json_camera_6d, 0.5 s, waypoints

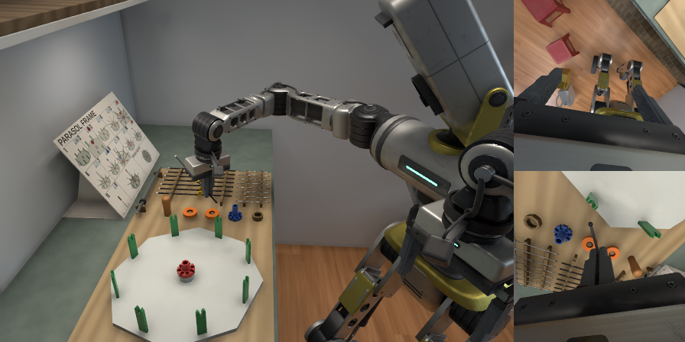R -137 58 974, -9 80 60, -80 30 -51, 2. L 245 169 470, -3 86 52, -43 -48 77, 110. Base. Camera 701, 3 -86 -52
{"right": {"position": [-0.137, 0.058, 0.974], "rotation": [0.587, 0.529, -0.613, -0.805, 0.296, -0.515], "gripper": 0.002}, "left": {"position": [0.245, 0.169, 0.470], "rotation": [-0.902, 0.198, -0.384, -0.431, -0.478, 0.766], "gripper": 0.110}, "base": [0.000, 0.000, 0.000]}

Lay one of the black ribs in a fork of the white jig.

{"right": {"position": [-0.142, 0.106, 0.899], "rotation": [-0.051, 0.676, -0.735, -0.999, -0.043, 0.029], "gripper": 0.000}, "left": {"position": [0.246, 0.169, 0.470], "rotation": [-0.902, 0.198, -0.384, -0.431, -0.478, 0.766], "gripper": 0.110}, "base": [0.000, 0.000, 0.000]}
